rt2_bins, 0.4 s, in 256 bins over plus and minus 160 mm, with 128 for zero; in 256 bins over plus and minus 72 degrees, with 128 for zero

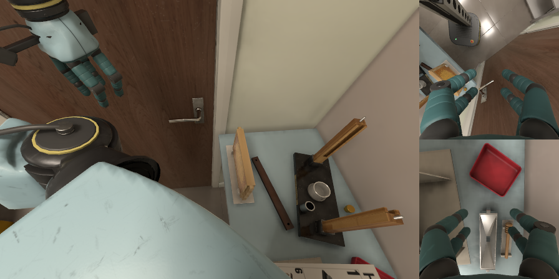R 251 -439 985, 13 11 -98, 64 -77 0, 69, tips 18 -43 131, 19 42 131, -19 43 131, -19 -43 131. L 166 388 1291, 0 0 -100, -11 99 0, 41, tips 19 29 131, 19 -29 131, -19 -29 131, -19 29 131. Base. Camera 103 45 1519, 42 36 -84, 65 -76 0

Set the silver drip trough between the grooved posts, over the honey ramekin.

0 90 98 94 121 136 126 96 128 128 128 128 128 128 128 128 128 128 128 128 128 128 128 128 128 128 161 128 128 128 128 128 128 128 128 128 128 128 128 128 128 128
